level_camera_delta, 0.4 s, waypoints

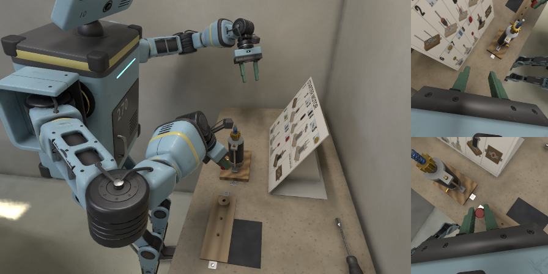R 11 538 619, 38 89 26, 58 -1 -82, 21. L 152 424 1014, 8 86 -50, -99 1 -15, 43. Base. Camera 695, -5 57 82, 100 9 0

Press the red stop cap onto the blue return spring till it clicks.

R528425615500510501480 L500501500500500500500 B500500500
